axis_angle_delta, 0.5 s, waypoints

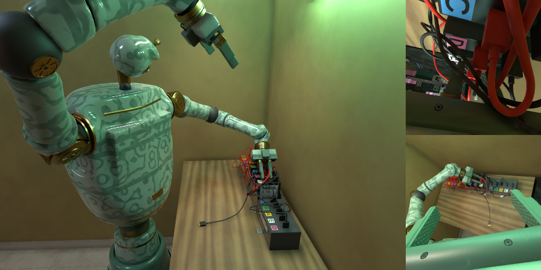R 383 36 692, 23 68 -69, 80 -54 -27, 110. L 457 377 172, 35 -60 -72, 87 50 0, 26. Base. Camera 645 -542 700, -46 82 -34, 88 48 -2

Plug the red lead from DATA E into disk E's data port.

right position: 0.0 0.0 0.0
left position: -1.3 2.1 2.9; rotation: -0.99 0.05 -0.14 0.1
base: 0.0 0.0 0.0
